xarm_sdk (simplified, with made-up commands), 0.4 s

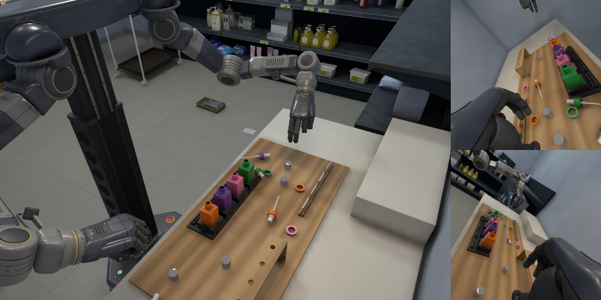R 459 -355 229, 12 32 -94, 32 88 34, 25, tips 15 19 125, 15 74 126, 6 44 74, -10 40 66, -22 39 59. L 542 263 149, 4 -16 -99, -29 94 -17, 43, tips 15 -18 124, 24 -76 125, 6 -76 125, -10 -41 66, -21 -39 59. Base. Camera 859 -578 803, -45 63 -63, 84 55 -5
right.set_servo_cartesian([459.3, -355.4, 228.9, 160.0, -0.1, 159.9])
right.set_gripper_position(218)
right.move_thumb(15.1, 19.4, 124.6)
right.move_index(15.2, 74.4, 125.8)
right.move_middle(6.4, 43.6, 74.3)
right.move_ring(-10.1, 40.1, 65.8)
right.move_little(-21.5, 38.5, 59.4)
left.set_servo_cartesian([542.2, 263.4, 149.3, -170.2, -0.3, -162.7])
left.set_gripper_position(383)
left.move_thumb(15.0, -17.5, 124.4)
left.move_index(23.7, -75.7, 125.5)
left.move_middle(6.4, -75.9, 125.1)
left.move_ring(-9.8, -40.7, 66.0)
left.move_little(-21.0, -38.8, 59.5)
base.move(0.0, 0.0, 0.0)

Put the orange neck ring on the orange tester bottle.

right.set_servo_cartesian([459.1, -355.4, 228.9, 160.1, -0.1, 159.9])
right.set_gripper_position(217)
right.move_thumb(15.0, 19.4, 124.6)
right.move_index(15.2, 74.2, 125.8)
right.move_middle(6.4, 43.8, 74.2)
right.move_ring(-10.2, 40.3, 65.4)
right.move_little(-20.9, 38.7, 58.7)
left.set_servo_cartesian([595.5, 196.2, 91.9, -177.6, 0.3, -164.6])
left.set_gripper_position(387)
left.move_thumb(15.2, -16.9, 124.4)
left.move_index(23.6, -75.6, 125.6)
left.move_middle(6.4, -75.8, 125.2)
left.move_ring(-9.8, -39.7, 66.0)
left.move_little(-20.7, -38.8, 59.5)
base.move(0.0, 0.1, 0.0)
